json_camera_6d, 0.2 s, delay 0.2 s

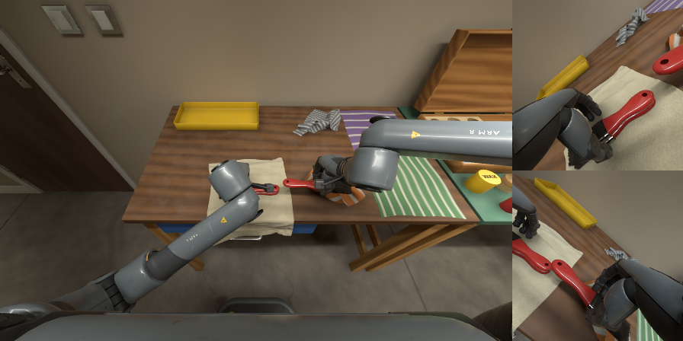R 191 38 576, 0 61 79, -6 -79 61, 30, tips 17 21 124, 25 68 125, 6 67 124, -14 63 121. L -41 55 635, 0 61 79, 1 79 -61, 55, tips 17 -11 124, 27 -82 125, 6 -82 125, -16 -83 121. Base. Head 0 52. Camera 1415, 0 -62 -79
{"right": {"position": [0.191, 0.038, 0.576], "rotation": [-0.998, 0.049, -0.033, -0.059, -0.790, 0.610], "gripper": 0.030, "thumb": [0.017, 0.021, 0.124], "index": [0.025, 0.068, 0.125], "middle": [0.006, 0.067, 0.124], "ring": [-0.014, 0.063, 0.121]}, "left": {"position": [-0.041, 0.055, 0.635], "rotation": [1.000, -0.009, 0.004, 0.010, 0.790, -0.613], "gripper": 0.055, "thumb": [0.017, -0.011, 0.124], "index": [0.027, -0.082, 0.125], "middle": [0.006, -0.082, 0.125], "ring": [-0.016, -0.083, 0.121]}, "base": [0.000, 0.000, 0.000], "head": [0.002, 0.907]}

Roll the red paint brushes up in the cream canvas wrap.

{"right": {"position": [0.191, 0.037, 0.576], "rotation": [-0.998, 0.049, -0.033, -0.059, -0.791, 0.610], "gripper": 0.016, "thumb": [0.018, 0.032, 0.122], "index": [0.025, 0.062, 0.123], "middle": [0.006, 0.065, 0.123], "ring": [-0.014, 0.061, 0.120]}, "left": {"position": [-0.047, 0.038, 0.614], "rotation": [1.000, -0.013, 0.007, 0.015, 0.790, -0.613], "gripper": 0.055, "thumb": [0.016, -0.011, 0.124], "index": [0.027, -0.083, 0.125], "middle": [0.006, -0.082, 0.125], "ring": [-0.016, -0.083, 0.121]}, "base": [0.000, 0.000, 0.000], "head": [0.004, 0.906]}
